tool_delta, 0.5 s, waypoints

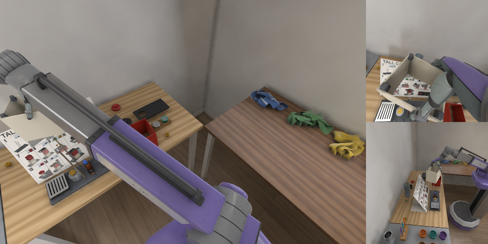R -540 442 471, -25 95 -17, -31 9 95, 93, tips 15 -21 117, 21 110 115, 4 108 121, -12 114 114, -28 113 89. Base. Camera 894, 0 75 66, 100 0 0

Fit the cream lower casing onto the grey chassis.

R502500500500500500499t492524506i500486504m501485502r501494503l500496503 B487477500
